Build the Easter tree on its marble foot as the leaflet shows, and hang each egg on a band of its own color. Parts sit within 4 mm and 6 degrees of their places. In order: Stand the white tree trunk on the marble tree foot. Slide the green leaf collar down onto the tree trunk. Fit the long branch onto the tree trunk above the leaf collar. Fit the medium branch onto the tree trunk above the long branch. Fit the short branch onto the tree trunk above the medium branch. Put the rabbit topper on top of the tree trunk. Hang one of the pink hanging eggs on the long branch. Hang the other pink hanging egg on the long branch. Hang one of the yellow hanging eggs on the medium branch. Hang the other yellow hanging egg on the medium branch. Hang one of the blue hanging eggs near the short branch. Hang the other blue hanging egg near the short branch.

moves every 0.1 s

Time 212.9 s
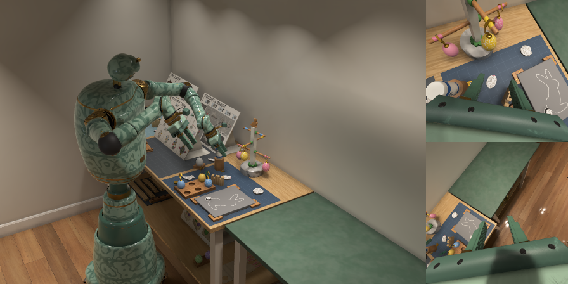C526 R479730719558580485475500403046e399705676 L517806849554584499494502400054e461733913

L462507483499483504500
L462508483499483504500
L461508484500482504500
L461509484500482504500
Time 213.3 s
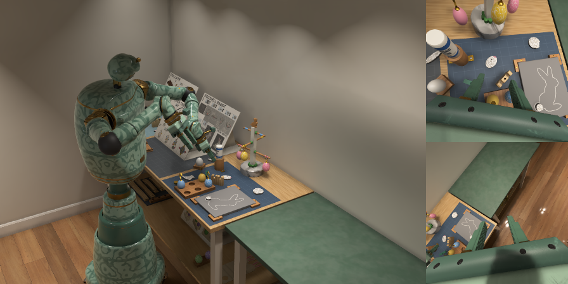C526 R479730719558580485475500403046e399705676 L500809841549586511520501402054e466738905

L460509484499483504500
L460510484500483504500
L465510485500484504500
L470510486500486503500
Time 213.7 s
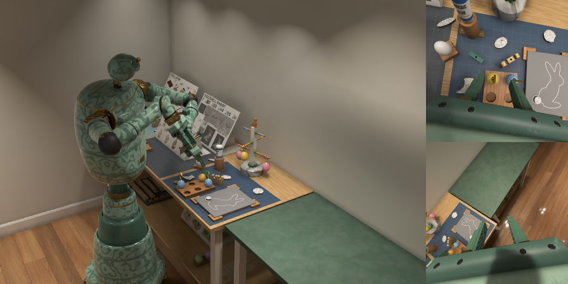C526 R479730719558580485475500403046e399705676 L486813835543588520541501409054e469744893

L478508490500490502500
L487504494500494502500
L494502497500497501500
L498500499
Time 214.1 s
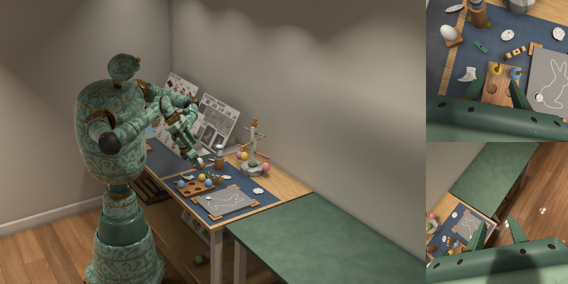C526 R479730719558580485475500403046e399705676 L480815831539589524551501414054e471746887

hold
hold
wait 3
L502505501
L504511503
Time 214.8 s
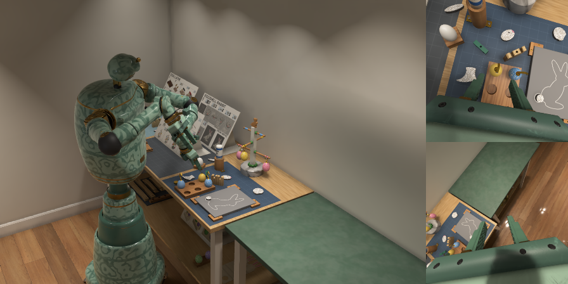C526 R479730719558580485475500403046e399705676 L480816832539589524551501414054e471746887

L506519505500499500500
L509526506
L511530506500499500500
L511530506
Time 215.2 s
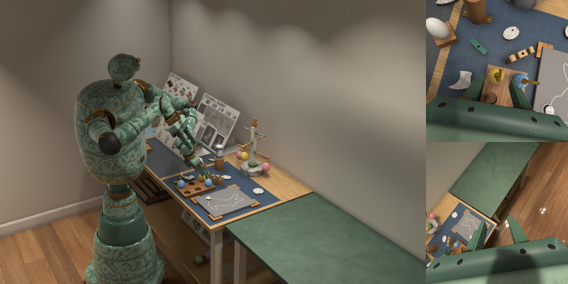C526 R479730719558580485475500403046e399705676 L484827834538589525552502415054e468751888

L508526505
L506521504
L504514503499500500500
L502508501
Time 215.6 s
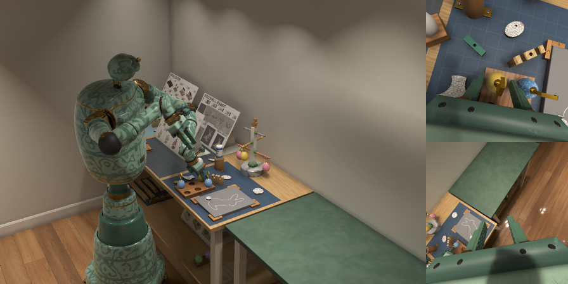C526 R479730719558580485475500403046e399705676 L487836836538589525552502415054e466755888

hold
L500500500
L500500501500500500497
hold
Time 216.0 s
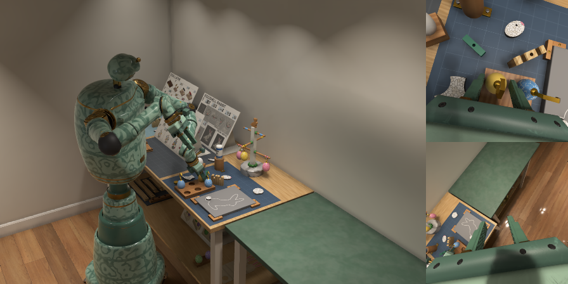C526 R479730719558580485475500403046e399705676 L487837836538589525552502415051e466756888

L500499500500500500497
L500499500500500500497
L500499500500500500497
L499500500500500500497
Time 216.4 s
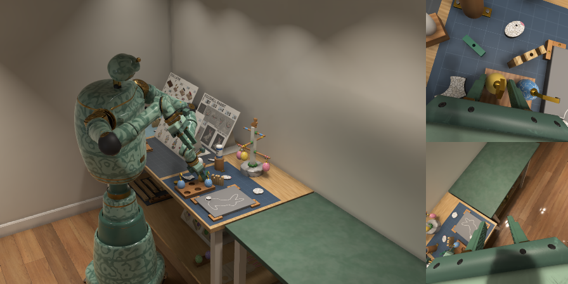C526 R479730719558580485475500403046e399705676 L487837836538589525552502415045e466756888

L499500500500500500497
L500500500500500500497
L500499500500500500497
hold
L500500500500500500497
hold
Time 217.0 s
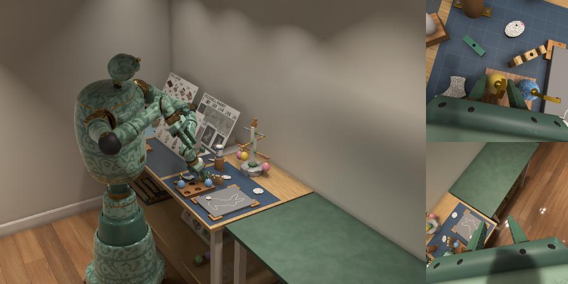C526 R479730719558580485475500403046e399705676 L487837836538589525552502415042e466756887

L500500500500500500497
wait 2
L500493500
L499485500
L499476500500500499497
